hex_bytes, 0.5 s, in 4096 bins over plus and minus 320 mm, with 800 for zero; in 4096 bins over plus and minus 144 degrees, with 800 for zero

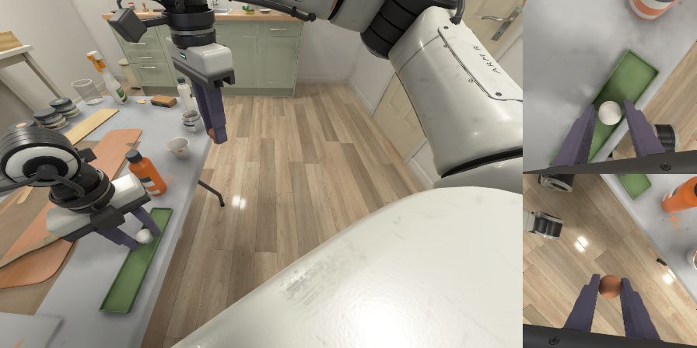R -101 231 327, 0 100 0, -65 0 76, 30. L -280 410 165, 0 100 0, 76 0 65, 42. Base. Camera 437, 0 75 66, 100 0 0

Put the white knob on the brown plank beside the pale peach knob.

800800800800800800FFF800800800800800800FFD800800800
